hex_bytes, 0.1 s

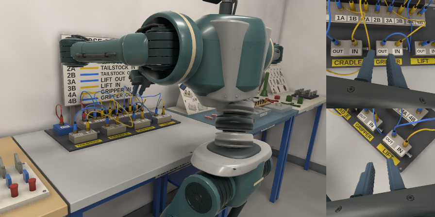R 111 198 1205, -56 83 -9, -16 0 99, 23. L -103 213 1066, -29 81 50, 85 -2 52, 23. Base. Camera 408, 1 25 97, 100 -6 0

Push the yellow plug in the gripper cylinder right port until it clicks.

800800800800800800CA17E06EE794800800800CB8800800800
